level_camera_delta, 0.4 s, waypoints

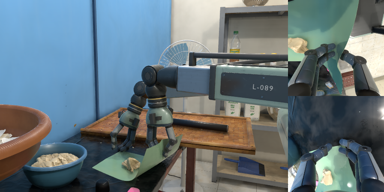R -101 394 1023, -40 89 -22, 67 45 59, 17, tips 0 -19 146, 12 17 146, -12 14 145. L 60 333 814, 12 99 -8, 80 -15 -58, 0, tips 0 7 144, 12 -9 145, -12 -8 146. Camera 415, 0 18 98, 100 0 0

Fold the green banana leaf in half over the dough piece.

R500504500500500500511t500500500i500505502m500516505 L456480528495502487501t500500500i500501500m500501500
